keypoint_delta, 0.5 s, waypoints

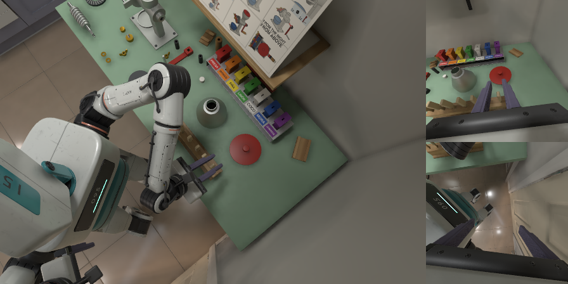R -286 735 -159, 0 100 0, 37 0 -93, 128. L 6 906 145, 61 64 47, 61 0 -79, 29. Camera 1063, 0 97 23, 100 0 0

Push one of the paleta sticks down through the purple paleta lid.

R500500500 L502558498499500502498500501
